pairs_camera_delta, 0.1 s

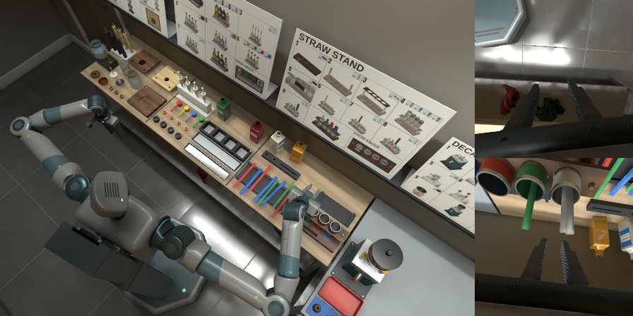R 339 140 1363, 50 -25 83, -77 -56 30, 28. L -651 -131 1657, 1 45 89, -88 -41 22, 55. Base. Camera 1488, -2 -46 -89

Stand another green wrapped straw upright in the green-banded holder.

R: position x=-19 y=-23 z=+70 rotation rx=-19.2 ry=-13.4 rz=+7.2 | L: position x=+0 y=+0 z=+0 rotation rx=+0.0 ry=+0.1 rz=-0.1 | base forward=+0 left=+0 turn_left=+0.0
